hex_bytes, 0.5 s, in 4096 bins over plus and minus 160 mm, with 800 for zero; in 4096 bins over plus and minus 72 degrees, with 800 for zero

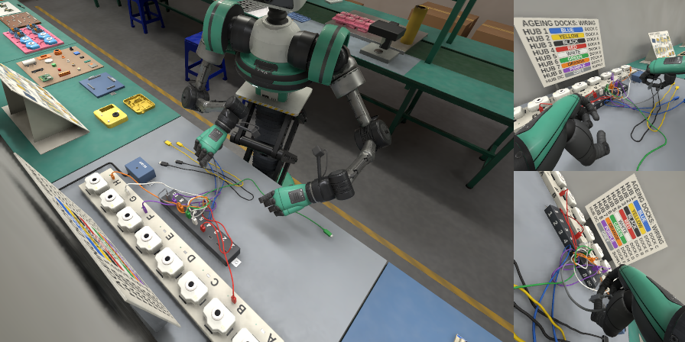R -142 702 655, -42 91 -9, -37 -25 -90, 1, tips 17 34 107, 19 55 110, 7 45 63, -10 43 55, -22 42 51. L 80 674 497, -38 82 43, 88 17 45, 10, tips 17 -29 106, 17 -65 108, 7 -43 74, -10 -41 65, -22 -39 59. Base. Camera 796, 4 74 67, 100 -6 0

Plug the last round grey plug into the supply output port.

49B82F9D292E87D973FFF8008008008008008008008008008008008008008008007428E072578151E6BAE3A800800800800800800800800800800800800800800800800800800
